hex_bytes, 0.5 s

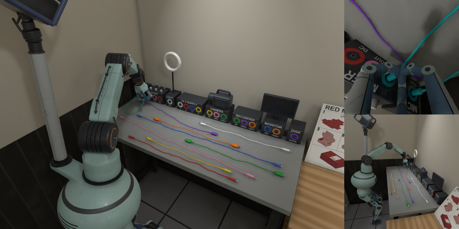R -220 752 1374, 16 96 25, -93 6 36, 0, tips 0 -10 132, 2 0 132, -6 4 131. Base. Camera 786, -2 54 84, 100 4 0

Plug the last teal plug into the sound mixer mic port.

800800800800800800DF98007EE80C81980D8257EE80A8157FC7FF802
